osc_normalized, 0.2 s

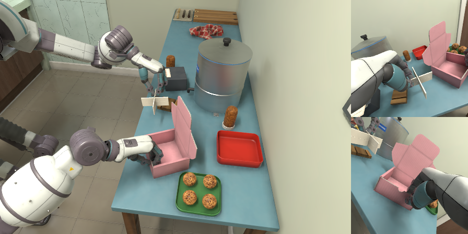R 794 -174 60, 30 15 -94, 84 43 34, 0, tips 22 48 153, 30 67 154, 6 67 154. L 765 116 146, 18 -25 -95, -98 -3 -18, 0, tips 21 -48 153, 30 -67 154, 6 -66 155. Base. Camera 916 -685 759, -6 73 -68, 99 11 4

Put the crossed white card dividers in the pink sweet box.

[-0.038, 0.116, -0.001, 0.000, 0.001, -0.108, 0.99, 0.000, 0.000, 0.000, 0.000, 0.000, 0.000, 0.000, 0.000, 0.000, 0.000, 0.000, 0.000, 0.000, 0.000, 0.000, 0.99, 0.000, 0.000, 0.000, 0.000, 0.000, 0.000, 0.000, 0.000, 0.000, 0.000, 0.000, 0.000]
